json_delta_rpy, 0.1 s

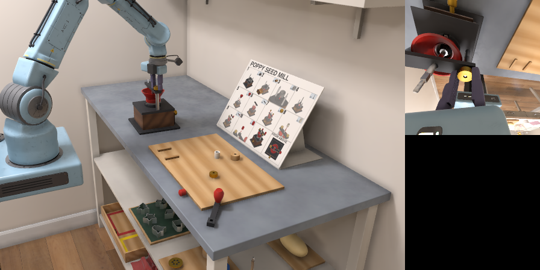R 539 170 181, 1 -1 -100, 40 -92 1, 24. Camera 15 -1249 644, 41 82 -40, 90 -44 2

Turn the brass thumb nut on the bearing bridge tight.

{"arm": {"position": {"x": 0.1, "y": 0.5, "z": 0.0}, "rotation": {"roll": 0.1, "pitch": -0.2, "yaw": -0.1}, "grip": 0.55}}
